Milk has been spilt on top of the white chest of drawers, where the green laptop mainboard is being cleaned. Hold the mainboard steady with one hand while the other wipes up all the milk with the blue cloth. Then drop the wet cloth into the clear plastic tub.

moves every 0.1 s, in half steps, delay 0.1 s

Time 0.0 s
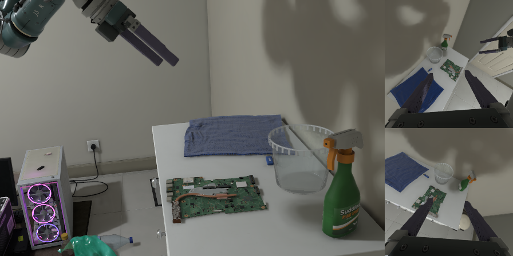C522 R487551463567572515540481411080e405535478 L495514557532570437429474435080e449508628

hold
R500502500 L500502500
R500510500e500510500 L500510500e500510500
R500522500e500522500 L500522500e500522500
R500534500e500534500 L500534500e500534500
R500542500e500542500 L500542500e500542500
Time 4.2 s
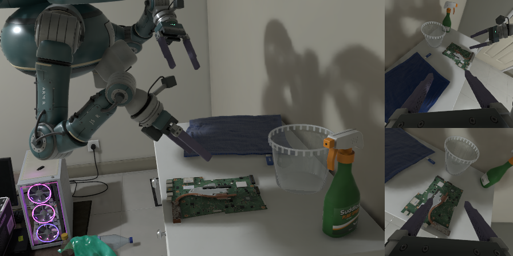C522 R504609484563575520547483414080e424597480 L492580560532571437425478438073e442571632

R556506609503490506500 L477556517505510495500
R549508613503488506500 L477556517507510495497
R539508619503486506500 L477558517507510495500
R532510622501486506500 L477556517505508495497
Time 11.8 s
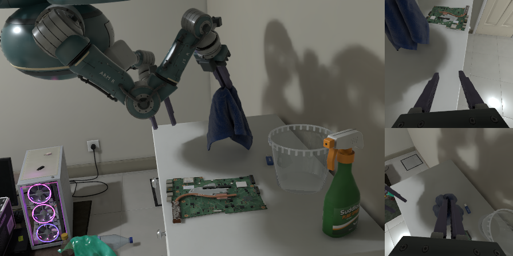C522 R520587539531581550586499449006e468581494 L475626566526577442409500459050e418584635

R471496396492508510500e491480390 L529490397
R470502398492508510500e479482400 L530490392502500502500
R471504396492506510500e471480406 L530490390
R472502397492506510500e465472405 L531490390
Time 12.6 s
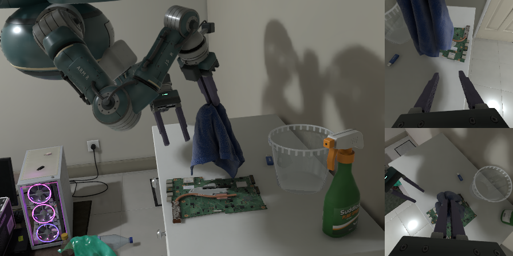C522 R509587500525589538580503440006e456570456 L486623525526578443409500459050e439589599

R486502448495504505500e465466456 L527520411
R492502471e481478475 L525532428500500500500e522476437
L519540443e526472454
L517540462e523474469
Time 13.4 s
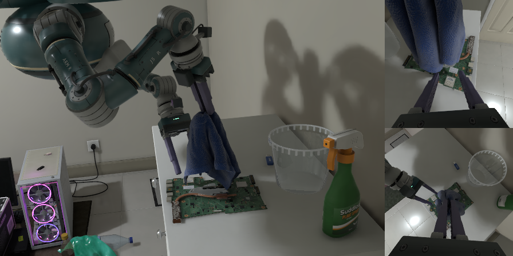C522 R506587490524591535579503438006e451565450 L493633504526579444409500458050e446582583

L500500500
hold
hold
hold
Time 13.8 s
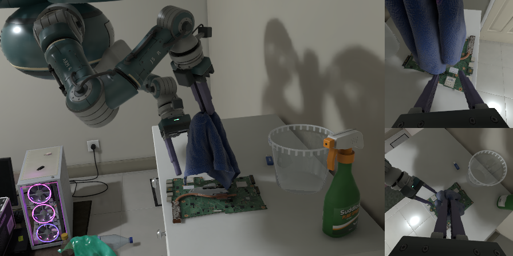C522 R506587490524591535579503438006e451565450 L493633504526579444409500458050e446582583

hold
hold
hold
hold
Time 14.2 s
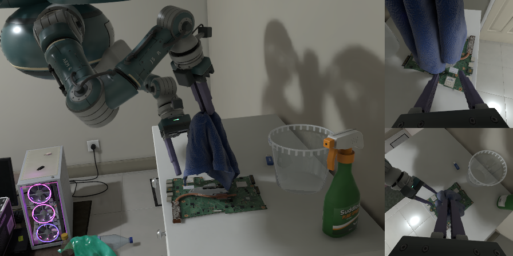C522 R506587490524591535579503438006e451565450 L493633504526579444409500458050e446582583

hold
hold
hold
hold
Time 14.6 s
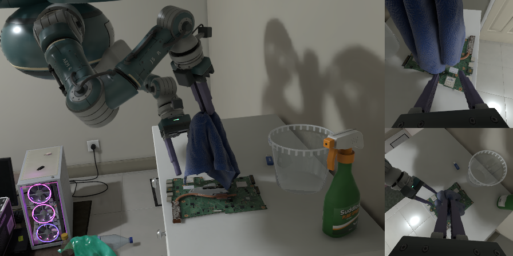C522 R506587490524591535579503438006e451565450 L493633504526579444409500458050e446582583

hold
hold
hold
hold
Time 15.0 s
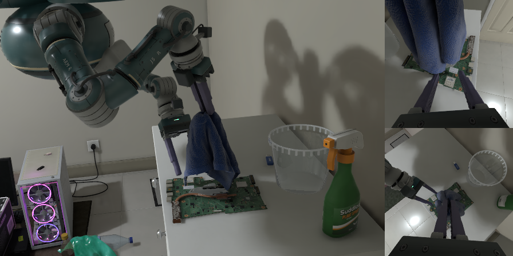C522 R506587490524591535579503438006e451565450 L493633504526579444409500458050e446582583

hold
hold
hold
hold
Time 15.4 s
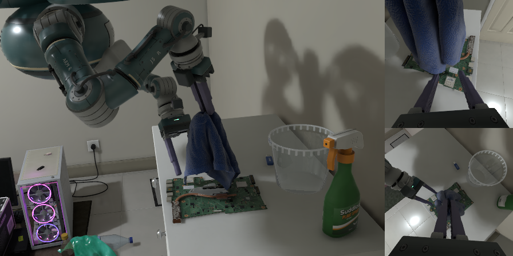C522 R506587490524591535579503438006e451565450 L493633504526579444409500458050e446582583

hold
hold
hold
hold
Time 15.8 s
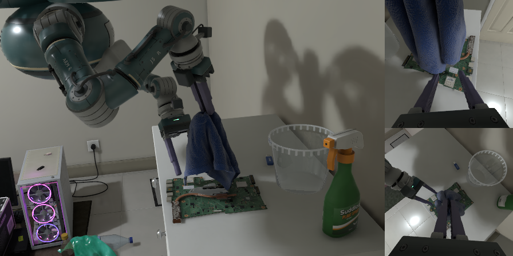C522 R506587490524591535579503438006e451565450 L493633504526579444409500458050e446582583

L502514498e504496497
L501528496e505494495
L499534496e503496493
R498502500 L498530500
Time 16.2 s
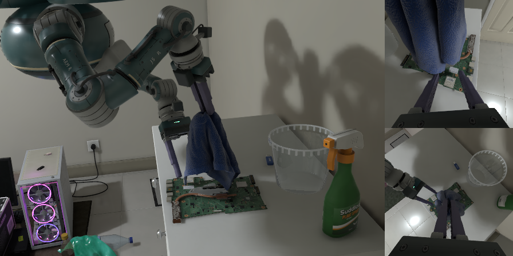C522 R506587490524591535579503438006e451565450 L493637503526579444409500458050e446581582

R498516500e489500494 L499524504
R496534501e477500488 L497518507
R496554501500502502500e472510491 L495514507
R494568501 L494518509
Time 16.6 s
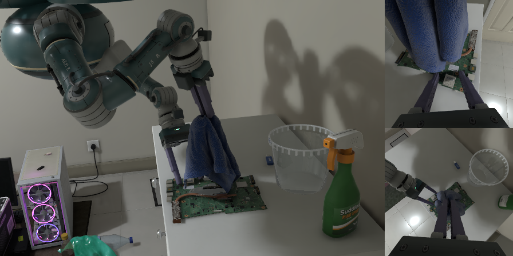C522 R506593490524591534578503438006e448566449 L493639503526578443409500458050e446582582

R493574503 L494524511
R493576503502502500500e470542514 L492528514
R493574503e473544519 L491532516
R493576503500504502500e473538518 L489536518
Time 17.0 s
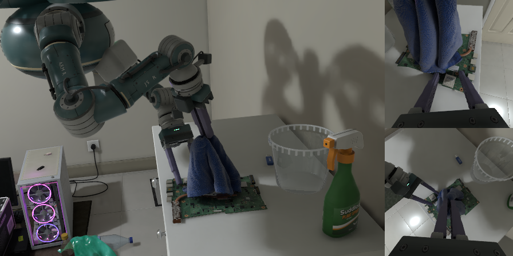C522 R505605491524591535578504437006e442573451 L493639504527577442409500459050e445583583

R491576504 L490538520
R491576504
R491574504
R493568503
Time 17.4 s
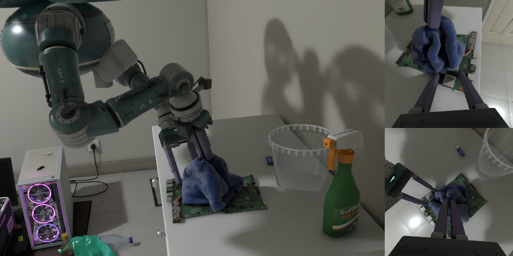C522 R504620491524591535577504436006e438578454 L493639504527576441409500459050e445583584

R493556503500502500500
R494544503
R494538503
R496536503
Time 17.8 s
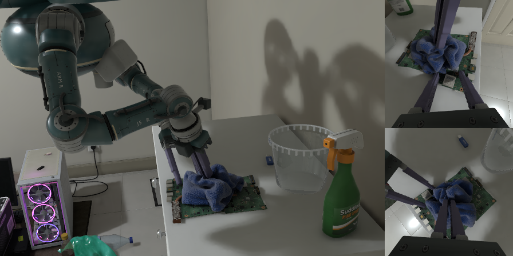C522 R504630491524591535577504436006e435581456 L493639504527576440409500459050e445583584

R494536503
R494534503
R493528503
R493522503
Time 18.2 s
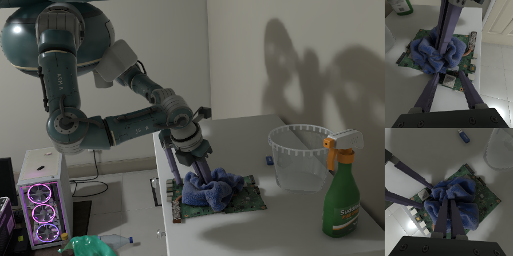C522 R504634491525590535577504436006e435582457 L493639504527576441409500459050e445583584

hold
hold
hold
hold
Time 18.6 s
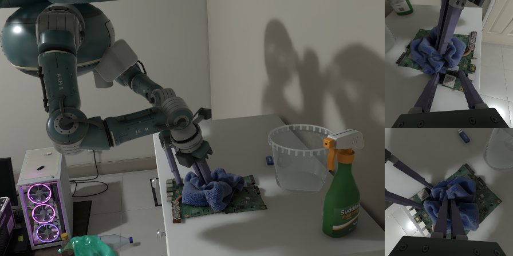C522 R504634491525590535577504436006e435582457 L493639504527576441409500459050e445583584

hold
R493508503
R489496504
R476488505
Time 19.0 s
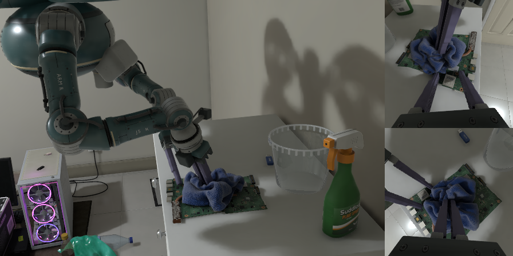C522 R504634491525590535577504436006e435582457 L493639504527576441409500459050e445583584

R460486506
R454498505500500502500
R460512504
R472524503
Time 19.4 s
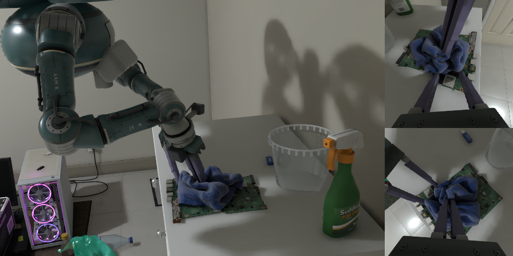C522 R498632491524591535577504436006e429581455 L493639504527576440409500459050e445583584

R484528503
R491524504
R493514503
R493500503
